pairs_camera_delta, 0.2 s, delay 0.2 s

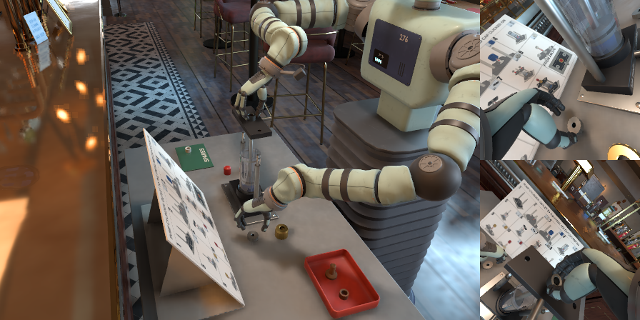R 30 -120 974, -1 83 56, -95 17 -26, 17, tips 13 25 104, 20 54 105, 5 55 105. L 36 178 988, -1 83 56, 98 13 -17, 41, tips 12 -12 104, 20 -66 105, 6 -66 106. Base. Camera 750, 1 -83 -56

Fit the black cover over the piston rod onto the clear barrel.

R: position x=+1 y=+7 z=+5 rotation rx=+0.1 ry=+0.9 rz=+0.5 grip=-15 thumb thumb_x=+0 thumb_y=+10 thumb_z=-3 index index_x=-1 index_y=-4 index_z=-1 middle middle_x=+0 middle_y=-6 middle_z=-2 | L: position x=+0 y=+0 z=+0 grip=-1 thumb thumb_x=+0 thumb_y=+0 thumb_z=+0 | base forward=+0 left=+0 turn_left=+0.0
